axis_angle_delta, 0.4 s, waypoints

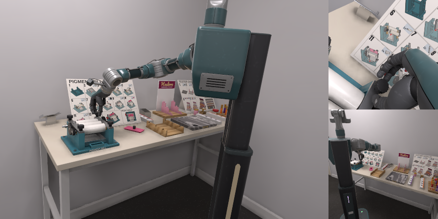R 566 -187 921, 1 2 -100, 80 -60 0, 31, tips 14 24 124, 24 69 125, 7 70 125, -10 42 60, -22 40 54. Base. Camera 128 768 1213, 9 -97 -24, -99 -12 9

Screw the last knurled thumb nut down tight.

position: 0.5 -0.5 -0.1; rotation: 0.16 0.02 0.99 0.2; gripper: 3.1; thumb: 0.0 0.0 0.0; index: 0.0 0.1 0.0; middle: 0.0 -0.1 0.0; ring: 0.0 -0.1 0.5; little: 0.1 -0.1 0.5
base: 0.0 0.0 0.0
